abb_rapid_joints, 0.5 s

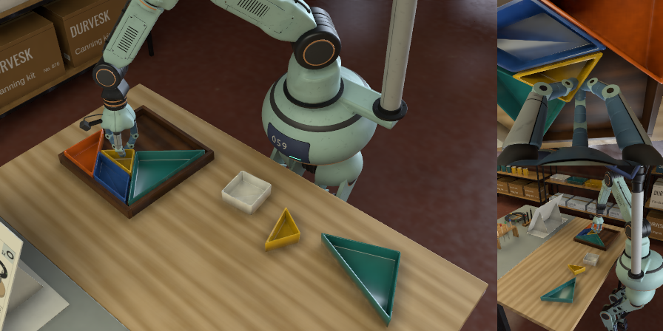R joints 41 41 101 20 32 80, 380 -325 42, 8 5 -100, -74 -67 -9, 0, tips 0 -11 146, 5 3 146, -5 3 146. Torso joints 273. Base. Camera 1063 696 1130, -55 -46 -70, -64 77 1
MoveAbsJ [41.0,40.8,101.2,19.8,32.1,80.4], vmax, fine, tool0;
g_MoveTo 0.0;
Set_thumb [0.0,-11.3,145.7];
Set_index [5.0,3.3,145.8];
Set_middle [-5.0,3.3,145.8];
Set_torso [272.8];
Set_base [0.0,0.0,0.0];

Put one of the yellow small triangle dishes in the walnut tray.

MoveAbsJ [40.9,41.3,101.3,20.3,31.5,80.0], vmax, fine, tool0;
g_MoveTo 1.2;
Set_thumb [0.0,-13.3,145.7];
Set_index [7.0,4.6,145.9];
Set_middle [-7.1,4.6,145.9];
